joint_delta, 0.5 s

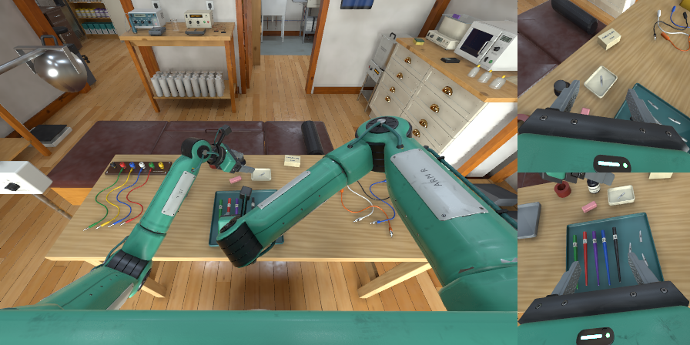R joints 83 5 -113 124 -148 98 121, 437 50 119, 69 5 -72, 7 -100 0, 80. L joints 30 15 -25 97 -129 74 -28, 661 54 119, 39 -65 -65, -86 -51 0, 79. Torso joints 721. Camera 134 1 660, 66 0 -75, 0 -100 0

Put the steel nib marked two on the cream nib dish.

done
